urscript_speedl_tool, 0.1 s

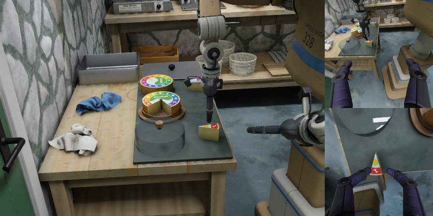R 136 603 1058, -1 100 0, 10 0 100, 35, tips 0 -26 146, 0 25 147. L 269 459 723, -10 51 85, 99 4 10, 126, tips 0 75 146, 0 -74 147. Base. Camera 707, -2 47 88, 100 4 0

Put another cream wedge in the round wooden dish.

speedl(in_tool([-0.017, -0.011, 0.010, 0.07, -0.03, -0.07]), a=5) # right
rq_move(185) # right
set_thumb([0.000, 0.000, 0.000]) # right
set_index([0.000, 0.000, 0.000]) # right
speedl(in_tool([0.000, 0.000, 0.000, 0.00, 0.00, 0.00]), a=5) # left
rq_move(0) # left
set_thumb([0.000, 0.000, 0.000]) # left
set_index([0.000, 0.000, 0.000]) # left
set_base([0.000, 0.000, 0.00])
